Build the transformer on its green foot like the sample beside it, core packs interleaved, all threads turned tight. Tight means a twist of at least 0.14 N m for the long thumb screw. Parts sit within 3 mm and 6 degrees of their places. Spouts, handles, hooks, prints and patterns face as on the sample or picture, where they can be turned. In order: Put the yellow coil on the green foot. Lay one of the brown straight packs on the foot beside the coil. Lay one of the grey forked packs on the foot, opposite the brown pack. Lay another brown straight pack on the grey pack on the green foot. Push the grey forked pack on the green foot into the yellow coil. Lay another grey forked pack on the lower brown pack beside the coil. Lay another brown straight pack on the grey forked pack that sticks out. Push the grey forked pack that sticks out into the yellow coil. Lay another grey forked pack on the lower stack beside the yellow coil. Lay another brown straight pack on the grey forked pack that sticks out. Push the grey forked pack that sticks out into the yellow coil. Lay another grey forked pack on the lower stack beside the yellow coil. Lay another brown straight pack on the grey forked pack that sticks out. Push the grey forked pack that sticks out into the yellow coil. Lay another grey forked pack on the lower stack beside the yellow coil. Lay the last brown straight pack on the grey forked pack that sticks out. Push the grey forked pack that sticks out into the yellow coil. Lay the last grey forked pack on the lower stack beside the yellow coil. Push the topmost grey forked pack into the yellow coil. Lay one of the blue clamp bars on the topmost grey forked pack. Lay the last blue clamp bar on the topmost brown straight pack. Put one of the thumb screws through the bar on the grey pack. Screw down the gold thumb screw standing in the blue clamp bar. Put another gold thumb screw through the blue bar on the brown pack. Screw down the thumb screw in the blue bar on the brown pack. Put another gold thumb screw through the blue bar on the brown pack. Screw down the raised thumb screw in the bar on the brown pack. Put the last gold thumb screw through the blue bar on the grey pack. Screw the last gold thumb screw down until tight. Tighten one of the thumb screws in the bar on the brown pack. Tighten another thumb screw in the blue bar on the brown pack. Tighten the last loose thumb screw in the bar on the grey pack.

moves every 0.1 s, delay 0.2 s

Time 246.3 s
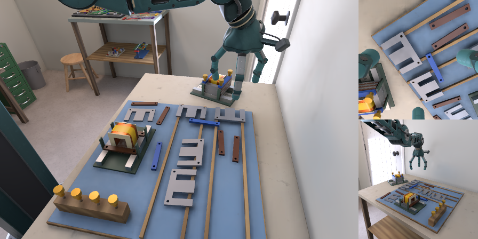C539 R536572376499600499405499467106t500438653i553531653m447531653e454510365

R500524500e500523500
R500523500e500524500
R500523500e500524500
R500524500e500524500
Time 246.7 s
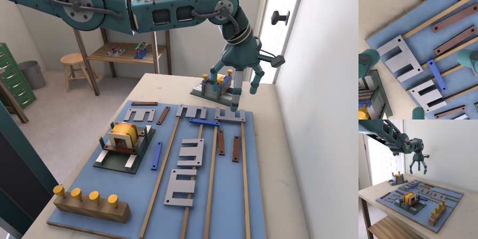C539 R536582376499600499405499468106t500438653i553531653m447531653e454520365

R500524500e500524500
R500523500e499524500
R500521500e499524500
R500518500e499524500
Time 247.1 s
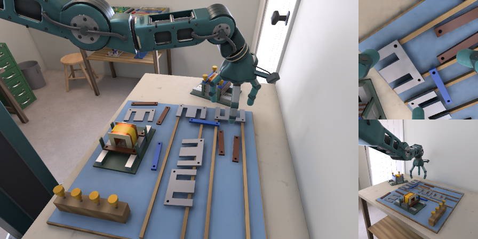C539 R536592376499600499405499468106t500438653i553531653m447531653e454530365

R500512500e499519500
R500506500
hold
hold
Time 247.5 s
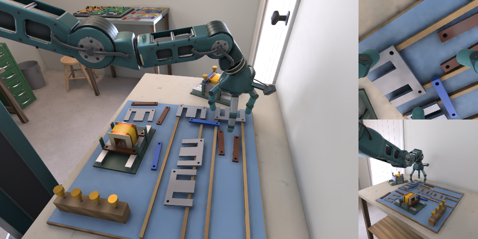C539 R536599376499600499405499468106t500438653i553531653m447531653e454539365

hold
hold
R500504500
R500507500499500499500
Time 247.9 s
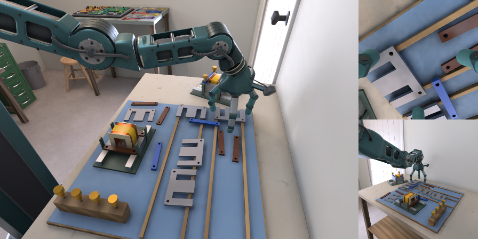C539 R536599376499600499405499468106t500438653i553531653m447531653e454539365

R499508500
R499508500
R500505500
R500503499t500505500i498499500m502499500
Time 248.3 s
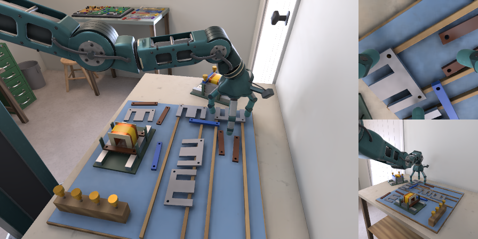C539 R536602376500600498405499468106t500438653i553531653m447531653e454540366

R500502499t500511500i493496500m507496500
R500502500t500512500i490494500m510494500
Rt500499500i499499500m501499500
Rt500504500i494496500m508496500
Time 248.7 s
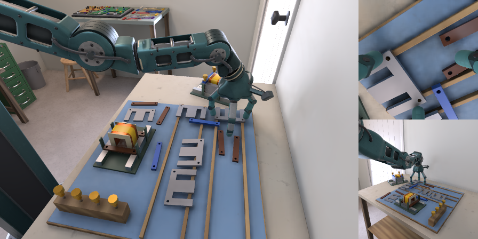C539 R536603376500600498405500468097t500445653i549529653m450529653e454540365

Rt500511499i487492499m516491499
Rt500518498i479488497m522487497
hold
R500502500500500500500t500521496i488493496m526485495
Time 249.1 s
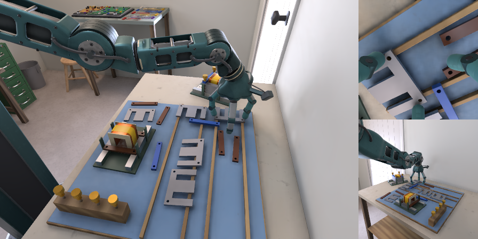C539 R536603376500600498405500468089t500445653i542524653m452528653e454540365

Rt500521497i494497498
hold
hold
R500500500
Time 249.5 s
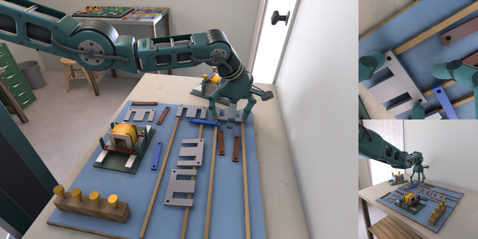C539 R536603376500600498405499468075t500445653i525514649m452528653e454540365

R500499500
R501497500
R501494500
R500491500
R499489500
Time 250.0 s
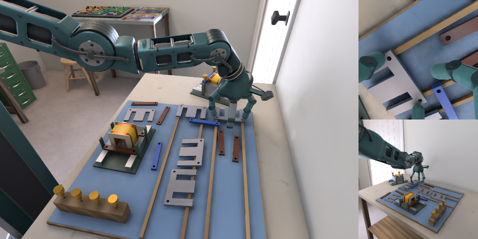C539 R536603376500600498405499468075t500446653i524514649m452528653e454540365

R500488500
R500489500
R500493500
hold
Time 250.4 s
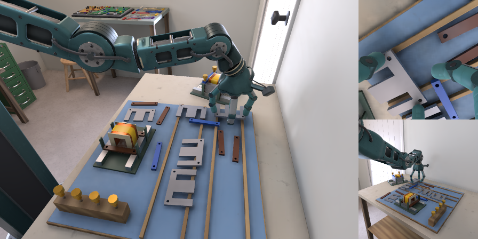C539 R536599376500600498405499468075t500446653i524514649m452528653e454541365

hold
R500498500
R500494500e501494499
R500488500e500488499
R500484500e500484499
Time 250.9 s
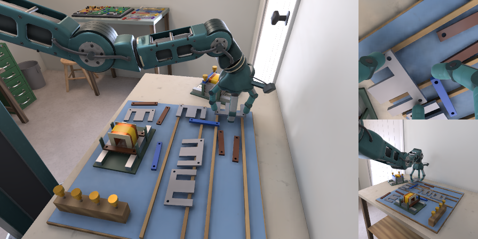C539 R536598376500600498405499468075t500446653i524514649m452528653e454541365

R500488500e500488499
hold
hold
R500499500
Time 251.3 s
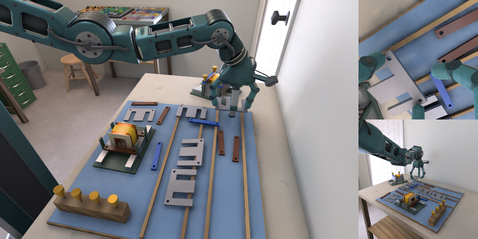C539 R536593376500600498405499468075t500446653i524514649m452528653e454535365

hold
hold
R498490493501500500500
R495481486
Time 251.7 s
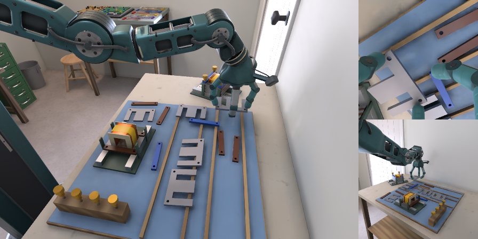C539 R536593376500600498405499468075t500446653i524514649m452528653e454535365

R486476476
R475477471
R465479466501500500500
R457482464
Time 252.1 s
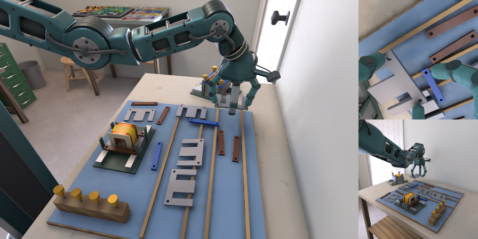C539 R534587371500600498405500467075t500446653i524514649m452528653e452539362

R451486462501501501500
R448490463501501501500
R447493463501501501500
R446496465
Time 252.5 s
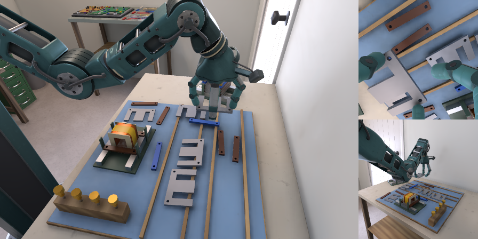C539 R520580359501600499405501467075t500446653i524514649m452528653e442553355

R445499466501501501500
R444502467502500501500
R443505467
R443509469501501501500
